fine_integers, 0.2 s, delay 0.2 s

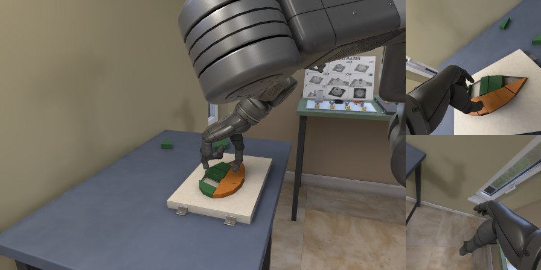R 313 -429 1069, 0 0 -100, 98 -17 0, 96, tips 15 -12 123, 21 106 124, 4 106 125, -13 107 122, -28 104 102. L 359 218 917, 3 1 -100, -96 -29 -3, 35, tips 15 -12 125, 15 -81 126, 6 -43 74, -10 -40 66, -21 -40 59. Camera 84 748 1201, 49 -81 -33, -86 -51 -3
31302,-42937,106865,24039,20190,42,9600,1495,-1203,12307,2112,10565,12424,395,10633,12532,-1255,10668,12163,-2815,10436,10223,35923,21781,91692,-25005,18572,-276,3523,1506,-1190,12458,1511,-8083,12577,637,-4343,7390,-997,-3995,6585,-2141,-3952,5872

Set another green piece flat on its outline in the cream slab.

31250,-42933,106876,24039,20191,46,9600,1492,-1200,12307,2112,10562,12425,393,10631,12533,-1256,10666,12164,-2816,10434,10224,42240,17686,91727,-25697,17603,-248,3485,1491,-1242,12456,1513,-8099,12578,638,-4351,7367,-1009,-4013,6515,-2101,-3960,5909
